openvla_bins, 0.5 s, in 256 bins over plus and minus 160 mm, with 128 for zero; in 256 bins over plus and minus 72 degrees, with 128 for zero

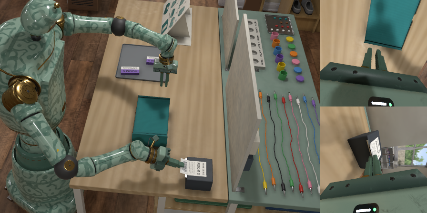R 88 249 1700, 92 32 24, 40 -62 -67, 0. L 18 -110 1934, -7 83 56, -100 -10 1, 12. Base. Camera 1476, 6 -69 -72

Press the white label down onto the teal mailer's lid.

128 128 128 128 128 128 0 128 128 128 128 128 128 28 128 128 128
